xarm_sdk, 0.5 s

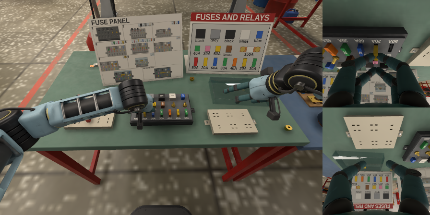R 474 -296 170, 50 1 -87, -2 100 0, 41, tips 18 -29 131, 19 29 131, -19 66 131, -19 -66 131. L 504 69 74, 51 -1 -86, -1 100 -2, 2, tips 19 8 130, 19 -10 130, -19 -5 130, -19 5 130. Base. Head 0 52. Camera 129 -1 542, 62 0 -78, 0 -100 0
right.set_servo_cartesian([474.1, -295.8, 169.7, 180.0, 30.0, -179.0])
right.set_gripper_position(313)
right.move_thumb(18.1, -28.8, 130.9)
right.move_index(18.6, 28.6, 130.9)
right.move_middle(-18.6, 66.1, 131.3)
right.move_ring(-18.6, -66.3, 131.3)
left.set_servo_cartesian([503.7, 69.5, 73.6, -178.6, 30.7, -178.8])
left.set_gripper_position(15)
left.move_thumb(19.1, 8.2, 129.5)
left.move_index(18.6, -9.9, 130.1)
left.move_middle(-18.6, -4.5, 130.3)
left.move_ring(-18.6, 4.6, 130.0)
base.move(0.0, 0.0, 0.0)
head.move(0.0, 51.5)

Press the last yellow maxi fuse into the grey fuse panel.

right.set_servo_cartesian([474.1, -295.6, 169.7, 180.0, 30.0, -179.0])
right.move_thumb(18.2, -29.6, 130.9)
right.move_index(18.6, 28.4, 130.7)
right.move_middle(-18.6, 66.3, 131.4)
right.move_ring(-18.6, -66.0, 131.4)
left.set_servo_cartesian([504.1, 69.5, 66.2, -178.6, 30.7, -178.8])
left.set_gripper_position(0)
left.move_thumb(19.0, -17.6, 113.3)
left.move_index(18.6, 28.5, 100.4)
left.move_middle(-18.6, 32.0, 98.6)
left.move_ring(-18.6, -30.8, 99.3)
base.move(-0.1, -0.1, 0.0)
